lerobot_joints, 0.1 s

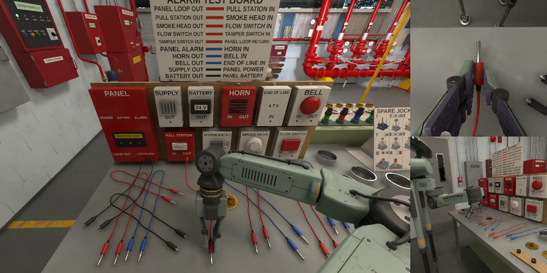R joints 51 99 -87 129 119 -97 -116, 493 66 51, -38 -9 -92, -25 97 0, 13. Torso joints 598. Base. Camera 243 22 569, 82 20 -53, 24 -97 0
{"j1.pos": 51.3, "j2.pos": 98.9, "j3.pos": -87.0, "j4.pos": 129.2, "j5.pos": 119.2, "j6.pos": -96.8, "j7.pos": -115.9, "grip.pos": 11, "t1.pos": 597.6, "forward.pos": 0.0, "left.pos": 0.0, "turn_left.pos": 0.0}

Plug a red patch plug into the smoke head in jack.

{"j1.pos": 55.1, "j2.pos": 103.4, "j3.pos": -80.3, "j4.pos": 126.4, "j5.pos": 128.0, "j6.pos": -98.2, "j7.pos": -110.8, "grip.pos": 0, "t1.pos": 596.4, "forward.pos": 0.0, "left.pos": -0.1, "turn_left.pos": 0.0}
